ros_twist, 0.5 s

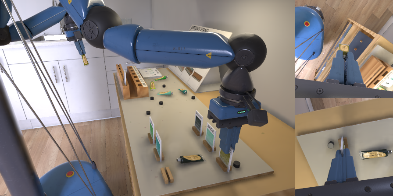R 361 -651 73, 0 0 -100, -93 38 0, 2. L 308 241 161, 17 -4 -99, 99 0 17, 8. Base. Camera -3 -861 387, 50 75 -43, 83 -56 -3

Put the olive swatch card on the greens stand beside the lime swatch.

right_twist: {linear: {x: -0.004, y: 0.042, z: 0.041}, angular: {x: 0.02, y: 0.00, z: -0.24}}
right_gripper: {position: 0.005}
left_twist: {linear: {x: 0.000, y: 0.000, z: 0.000}, angular: {x: 0.00, y: 0.00, z: 0.00}}
left_gripper: {position: 0.000}
cmd_vel: {linear: {x: 0.000, y: 0.000}, angular: {z: 0.000}}
